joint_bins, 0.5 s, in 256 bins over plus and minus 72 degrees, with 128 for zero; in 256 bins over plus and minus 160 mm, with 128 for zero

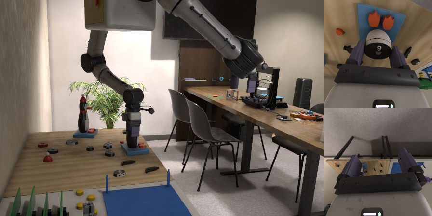R joints 46 20 -56 87 48 -100 51, 536 -103 1136, 0 0 -100, 0 -100 0, 94. L joints -6 39 -66 109 10 -71 -116, 137 177 895, 0 0 -100, -8 -100 0, 65. Torso joints 653. Base. Camera -377 -1110 1323, 45 87 -22, 89 -45 4

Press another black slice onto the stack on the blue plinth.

128 128 128 128 128 128 128 255 128 127 128 124 128 130 128 150 127 128 128 128
